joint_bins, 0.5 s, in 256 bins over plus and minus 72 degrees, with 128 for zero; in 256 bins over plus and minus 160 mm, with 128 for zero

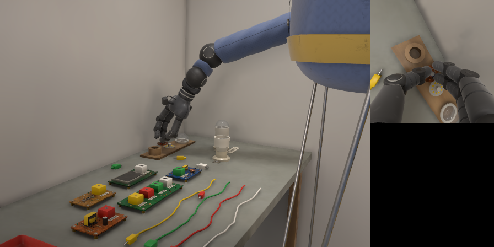R joints -2 73 -19 90 -39 -13 122, 676 -740 65, 49 2 -87, 67 -65 36, 2, tips 0 -13 177, 15 9 177, -15 14 178. Torso joints 900. Base. Camera 137 569 408, 32 -93 -20, -94 -33 2

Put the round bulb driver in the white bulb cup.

136 136 118 135 124 122 79 1 128 128 128 128 128 128 128 128 128 128 128 128 128
